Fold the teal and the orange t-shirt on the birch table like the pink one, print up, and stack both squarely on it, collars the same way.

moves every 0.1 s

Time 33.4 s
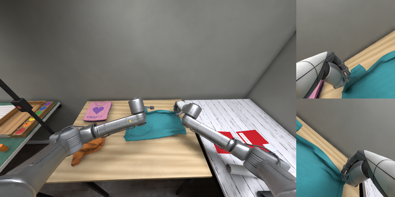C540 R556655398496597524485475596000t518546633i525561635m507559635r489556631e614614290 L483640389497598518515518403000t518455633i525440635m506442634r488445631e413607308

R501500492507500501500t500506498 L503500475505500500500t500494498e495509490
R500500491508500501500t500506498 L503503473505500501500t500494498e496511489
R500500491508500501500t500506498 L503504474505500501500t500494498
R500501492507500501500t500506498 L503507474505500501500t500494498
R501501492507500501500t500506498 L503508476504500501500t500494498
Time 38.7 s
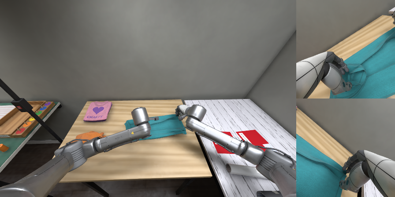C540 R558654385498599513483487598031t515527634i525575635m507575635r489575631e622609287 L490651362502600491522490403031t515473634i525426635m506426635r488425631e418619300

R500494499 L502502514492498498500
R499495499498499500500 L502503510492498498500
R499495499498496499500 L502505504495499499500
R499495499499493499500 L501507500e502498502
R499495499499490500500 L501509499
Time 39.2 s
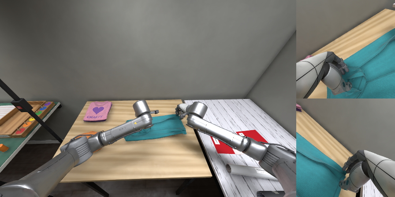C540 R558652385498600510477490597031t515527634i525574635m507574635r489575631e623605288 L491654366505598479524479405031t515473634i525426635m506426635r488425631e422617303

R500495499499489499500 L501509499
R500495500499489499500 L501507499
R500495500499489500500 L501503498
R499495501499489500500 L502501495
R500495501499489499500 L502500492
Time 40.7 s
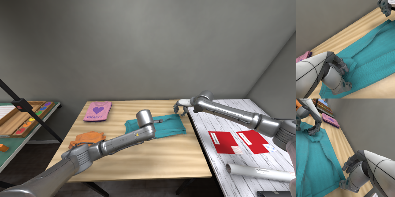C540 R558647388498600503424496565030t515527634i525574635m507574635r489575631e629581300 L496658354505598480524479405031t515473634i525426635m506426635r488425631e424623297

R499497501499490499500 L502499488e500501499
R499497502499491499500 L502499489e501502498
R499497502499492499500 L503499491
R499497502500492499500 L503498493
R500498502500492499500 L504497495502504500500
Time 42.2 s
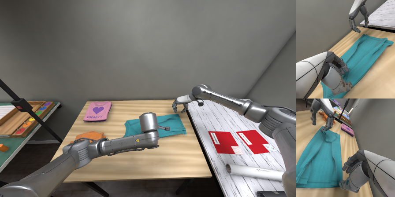C540 R558646391500600500405500530030t515527634i525574635m507574635r489575631e621577310 L506646347499600491495491400031t515473634i525426635m506426635r488425631e423619301

hold
L500499499
R499499499500499500500 L505498500500504500500
R499499499500498500500 L510498500500507500500e501493508
R499499500500498500500 L513498501500509499500
R499499500500497501500 L513498502501509499500
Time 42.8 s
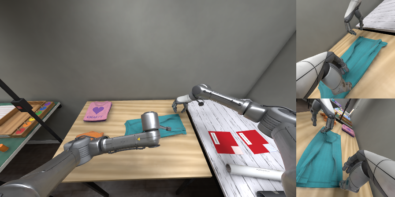C540 R558646392500600500404500528030t515527634i525574635m507574635r489575631e620577311 L510645348499600491486491401031t515473634i525426635m506426635r488425631e424617303

R499499499500497501500 L513498501501509499500
R498499499500497501500 L514498501500510499500
R498499500500497500500 L515498501500511500500
R499500500500497500500 L515498501501511500500
R499500499500497501500 L516498502501511499500
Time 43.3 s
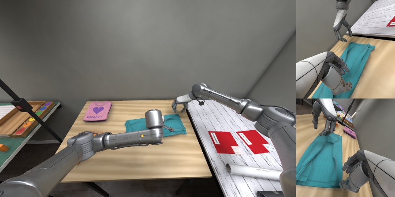C540 R557646392498600500402498522030t515527634i525574635m507574635r489575631e619578312 L518645349497600493467492406031t515473634i525426635m506426635r488425631e427614307

R499500499500497501500 L517498502501512499500
R499500499501496501500 L518498502501513499500
R498499499501496501500 L518498502500514499500t500499500
R499500500500496501500 L518499502500514499500
R499501500500495501500 L519499502501515499500e507488510
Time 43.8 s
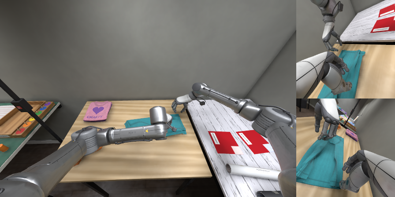C540 R557647392496600500401496515030t515527634i525574635m507574635r489575631e617579313 L528644351496600494445493417031t515473634i525426635m506426635r488425631e431610311

R498501499500495501500 L520498503501516499500
R499501499500496500500 L520498503501516499500
R499501500500495500500 L520499502501516499500
R499502500500495501500 L520499503500517499500
R499502499500495501500 L520500504500516499500
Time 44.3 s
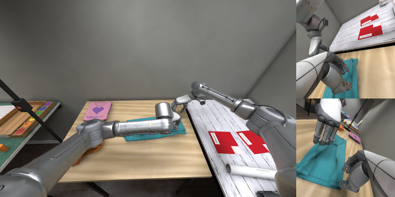C540 R557648393494600499400494506030t515527634i525574635m507574635r489575631e614581315 L540644353495600497422494438031t515472634i525426635m506426635r488425631e437603317

R499503499500495501500 L522501505500514499500
R499503499500495501500 L524503505500513500500
R499503499500495501500 L523505505500513500500
R499502499501495501500 L522506505500513499500
R499503499501495501500 L521507504500512499500
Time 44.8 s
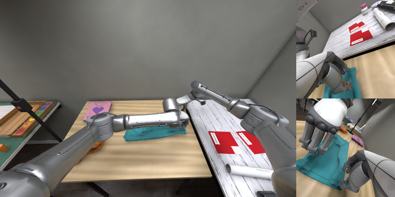C540 R557651393492600499400492496030t515527634i525574635m507574635r489575631e610582316 L553647356494600497408493461031t515472634i525426635m506426635r488425631e449596320

R499503499500495501500 L517508504500512500500
R499503499500495501500 L514508503501512500500
R499503499500495501500 L510508502501512500500
R498503499500496501500 L506508501500511500500
R499503499500497500500 L502507500500507500500
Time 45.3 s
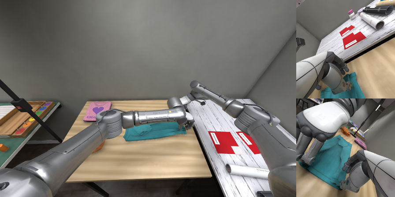C540 R556653393490599498401489487030t515527634i525574635m507574635r489575631e605584319 L560652358493600499402493481031t515472634i525426635m506426635r488425631e459592321

R499503499 L500506499500503500500
R499504498 L499506498
R500506498 L499507498
R500507498 L499507499
R499506499 L499506499
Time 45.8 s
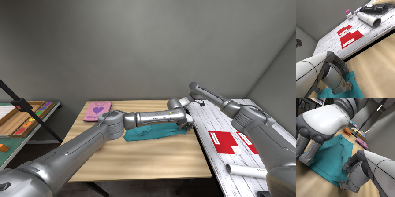C540 R557657393490599498402489485030t515527634i525574635m507574635r489575631e603585319 L561657359493600499401493486031t515472634i525426635m506426635r488425631e460594320

R499506499 L499506499
R499506498 L499506499
R499506498 L499506498
R499506498 L499505498
R499506498 L499505499
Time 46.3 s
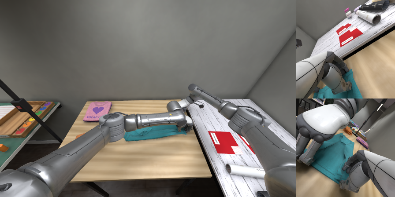C540 R557660393490599498402489485030t515527634i525574635m507574635r489575631e601587319 L561660359493600499401492486031t515472634i525426635m506426635r488425631e461595319

R499505498 L499505499
hold
R499502498
Lm500500501
L499501499
Rt500501500i500499500m500498500r500499500 Lt500499500i500501500r500501500
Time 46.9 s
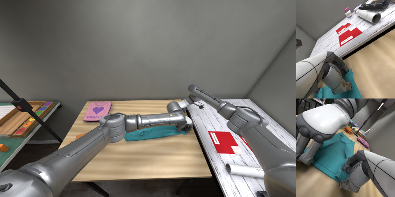C540 R557662393490599498402490485030t515528634i525574635m507574635r489575631e600588320 L561662359493600499401493486030t515473634i525426635m506426635r488425631e462596319

R498502498t500503500m500499500r500495500 L497501499i500499500r500504500
R496502498t501508498i500496499m500498499r500494500 L496502499t500494499i500502500m500501500r500506500
R496502498t501513497i499493498m500497499r500495500 L495502499t501489498i499505499m500503499
R496501498t501512497i499493498m500496499 L495501498t501486497i499507499m500504499
R496500498t500507498e496498503 L495501498t501488497i499506498m500504499r500502500
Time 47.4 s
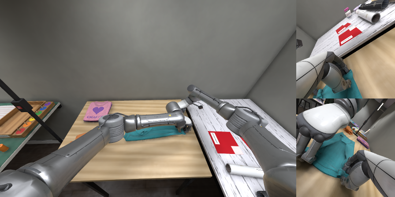C540 R555662393490599498402490485013t517540632i524568634m507570634r489568631e600588320 L560662359493600499401493486018t516464633i524431634m506429634r488431631e460596319

R497500498t499504499i500496500m500498500r500498500 L495501498t500492498i500505499r500502500e497498502
R497500498t499504499i500496500m500498500 L495501498t500495499m500503500r500502500
R496500498t499504499r500498500 L495500499t499497499r500502500
R496500498t500506499i500496499m500498500r500498500 L495500499t499497499i500502500m500503500r500502500
R496500498t500506498m500498500r500498500 L495501499t499497500i500503500r500502500
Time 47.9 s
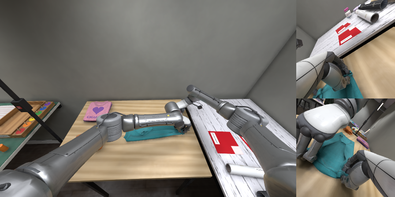C540 R554662393490599498402489486009t517541632i524565634m507567634r489566631e600587320 L558662359493600499401493485007t518457631i524435634m506433634r488434631e458596320

R495500498t500506498i500496499r500498500 L495500498t499497500
R495500498t500506498m500498500r500498500 L495500498t499497500m500503500r500502500
Rt500505499 Lt499496499i500503499r500503500
Rt500506499 Lt499496499i499504499m500504500
Rt500506498i499496499r500499500 Lt499496499r500502500
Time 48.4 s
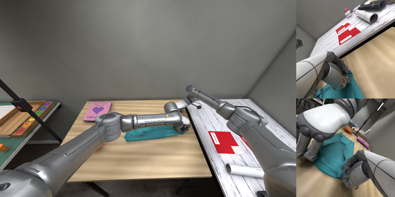C540 R553662393490599498402490485006t517542632i525563634m507565634r489563631e600588320 L557662358493600499401493486003t518455631i524437634m506435635r488438631e457596320

Rt500507498m500498500 Lt499496499i499505499m500503499
Rt500507498r500499500 Lt500495498m500503499r500502500
Rt500507498i500495499 Lt500495498
Rt500507498m500497499r500499500 Lt500494498m500503499
Rt500507498r500499500 Lt500494498
Rt500508497r500498500 Lt500494498
Rt500508497i499495498 Lt500494498
R499500498t500508497 L498500499t500494498
R498496498500500499500t500508498 L497496499500500499500t500494498
R496492498500500498500t500508498 L495492499t500494498
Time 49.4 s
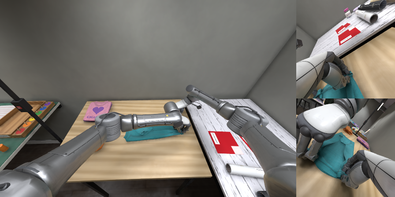C540 R553662392490599498402490485004t517543632i524563634m507564634r489560631e600587320 L556661358493600499401493486002t518455632i524437634m507437634r488440631e456596320

R495488498501500498500t500508498i499495499 L495489498500500499500t500494498i500505498
R495487498501500498500t500508497i499494499m500497500 L495487498501500498500t500494498m500503499r500501500
R494487497500500498500t500508497r500499500 L494487498t500494498i500505499
R493487497500500498500t500508497i500493498 L493488498500500499500t500494498
R492486498501500497500t500509497m499497499r500499500 L493487498500500498500t500494498
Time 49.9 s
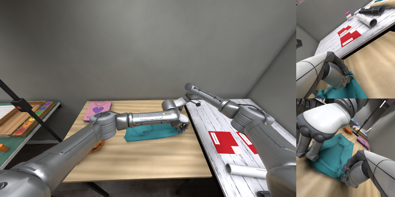C540 R550656392494600499401494485003t518544633i524562635m507563635r489559631e603584320 L554656358495600500401496486001t518455632i525438634m507437634r489440631e451595321

R492486498t500509497i499493498r500499500 L492487498500500498500t500493498i499505498r500501500
R491486498500500498500t500509497 L491487498500500498500t500493498m500503499
R490486497500500497500t500509497m500496499 L490486498500500498500t500493497
R488486497500500497500t500509497e497490505 L489485497500500498500t500493497
R487485497501500497500t500510497i499493498r500499500 L487485497500500498500t500493497
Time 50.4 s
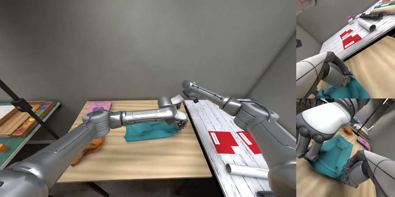C540 R545649391499600499401499485003t517543633i524562635m506562635r489558631e605580321 L549648357500600500401500485001t518455632i524438634m507438634r489441631e443594322

R485484497501500497500t501510497 L485485497500500497500t500493498
R483483496500500497500t501511496 L483484497500500496500t500493498
R479483496500500497500t501511496i499492497m500496498r500499500 L480483496500500496500t500493498
R476483495501500497500t501511496 L477484496500500496500t500493497
R475484495501500497500t501511496 L475485496501500496500t500493497
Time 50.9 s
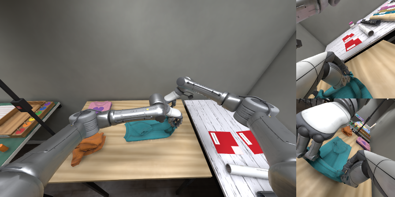C540 R536640390505600501401505485002t517543633i524562635m506561635r489557631e603575323 L540640356507600501401507485001t518455632i524438634m507438634r489441631e430594321

R474485495500500496500t501511496 L475486495501501496500t500493497i499506498
R474487496500500496500t501511496 L474488495500501496500t500493498
R474489495501500496500t501511496 L474489496500500496500t500493498
R474490495501500497500t501511496e484492510 L475490495500500496500t500493498
R474491495501500497500t501511496 L475491495500500495500t500493497
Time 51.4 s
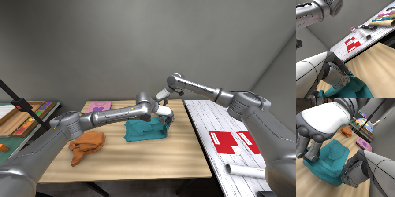C540 R523634388512599502402513486002t517543633i524561635m506561635r489556631e597571327 L527633353515599503402515486001t518455632i524438635m507438634r489441631e414594317

R474492495501500496500t501511496 L475493496500500495500t500493497m499504499r500501500
R474493495501500496500t501511496 L474495495500500495500t500493497
R473495495501500496500t501511496 L474496495500500495500t500493498
R472498495500500496500t501511496 L473499495501500495500t500493498m500503499
R471501495501500496500t501511496 L472501495501500495500t500493498
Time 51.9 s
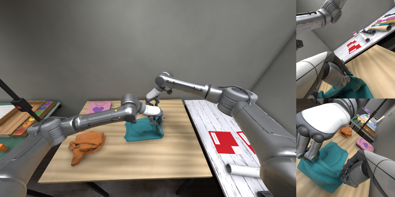C540 R508631385520598503403520486002t517543633i524561635m506561635r489556631e586569332 L513631351524597504404525486000t518455632i524438634m506439635r489442631e398595309

R471504494501500496500t501511496 L471504495500500495500t500493497
R471506494501500495500t501511496 L471508495500500495500t500492497
R471508495501500495500t501511496 L472509495501501495500t500492497i499507498
R472509495501500496500t501511496 L473510496500500495500t500493497
R474510495501500497500t501511496e469502504 L474510496500500496500t500493497
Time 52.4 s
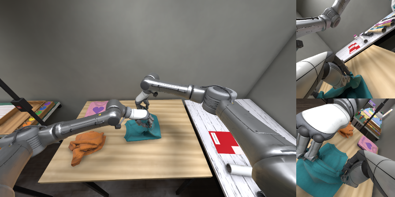C540 R493635383529596504405529486002t517543633i524561635m506561635r489556631e571570335 L498635349534594505407534486000t518455632i524438635m506438635r489442631e384595298

R476510495501500497500t501511496e470500503 L476511495501500496500t500492498
R478510495501500497500t501511496e470503502 L478511495501500496500t500492498
R479511496501499497500t501511496 L480512496500500496500t500492497
R480513496501499497500t501511496 L481513497500500497500t500492497m500504499r500501500
R482514496501500498500t501511496 L483514497500500497500t500492497
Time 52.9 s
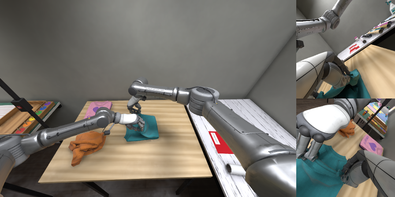C540 R481642381535594504408535486002t517543633i524561635m506561635r489556631e556572335 L486642348541591506410542487000t518455633i524438635m506439635r489442631e375595289

R483515496501500498500t501511496 L484515496500500497500t500492497
R485515496501500497500t501511496 L485516496500501497500t500491497i499507498m500504498e496505490
R485515496t501511496 L485516497500500497500t500491497
R485515497501500498500t501511496 L486516497500500498500t500491497r500501500
R487516497501500498500t501511496 L486516497501500498500t500491496i499508497
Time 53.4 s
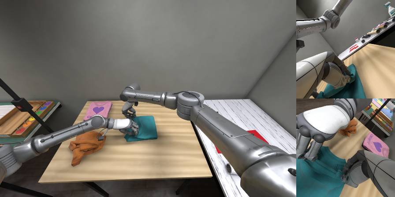C540 R472651380539592505409540486002t517543633i524561635m506561635r489556631e543576333 L477651346547588507413547487000t518455633i524438635m506439635r489443631e372598281

R487516497501500498500t501511496 L487516497501500498500t500491496
R488514496501500498500t501511496 L489515497500500498500t500491497
R493508497t501511496 L493509498t500491497
Rt501511496 Lt500491497
Rt501511496 Lt500491497
